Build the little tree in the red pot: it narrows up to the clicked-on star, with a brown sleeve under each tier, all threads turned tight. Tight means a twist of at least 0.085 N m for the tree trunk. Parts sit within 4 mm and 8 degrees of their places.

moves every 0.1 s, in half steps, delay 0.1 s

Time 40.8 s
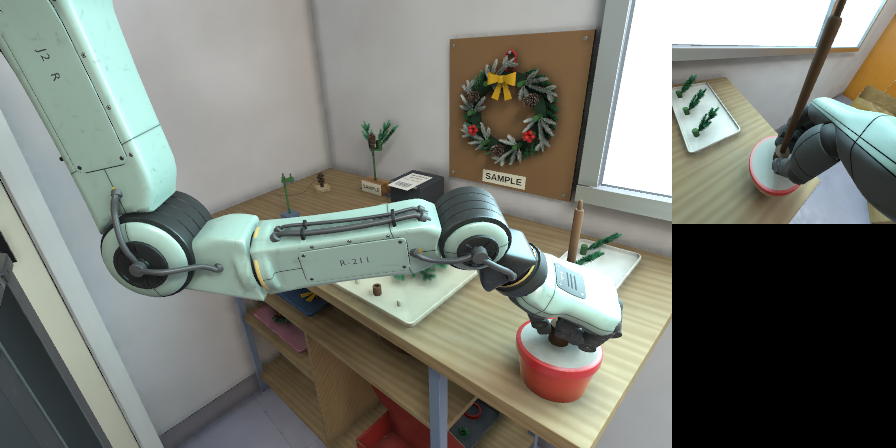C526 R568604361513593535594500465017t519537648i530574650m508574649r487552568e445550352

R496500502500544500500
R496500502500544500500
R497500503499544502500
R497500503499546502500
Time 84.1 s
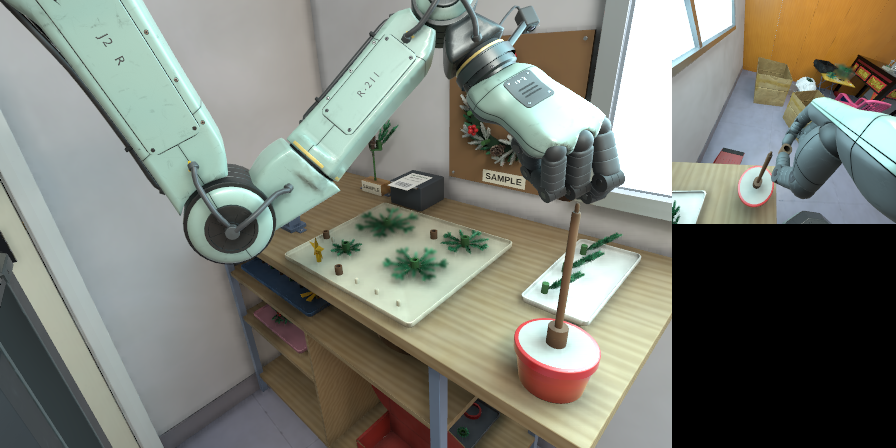C526 R563553360528595510534500406004t523539628i524570631m508554576r486552567e464547360

hold
hold
R518506507
R532512511
R527514508
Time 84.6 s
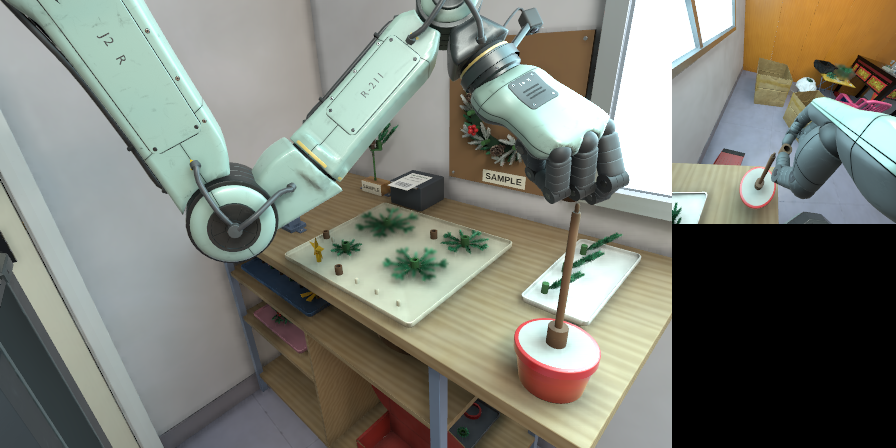C526 R566554360528595510534500406004t523539628i524570631m508554576r486552567e465546361

R510516503
R500516500
R496516499
R497516500
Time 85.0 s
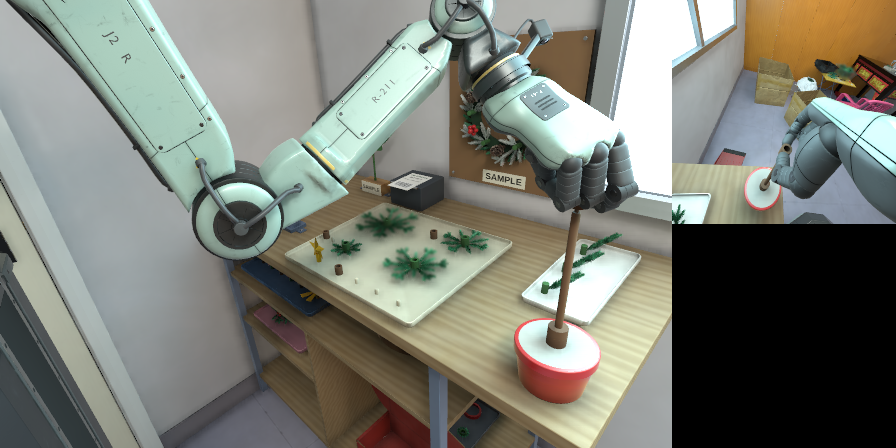C526 R568558361528595510534500406004t523539628i524570631m508554576r486552567e466546361

R500516500
R501512498
hold
hold
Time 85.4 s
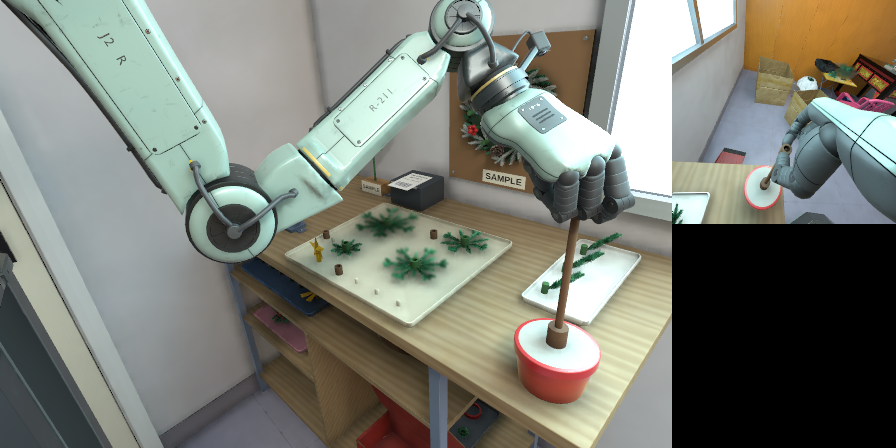C526 R568561361528595510534500406004t523539628i524570631m508554576r486552567e464546360

hold
hold
R502514501
R502532501
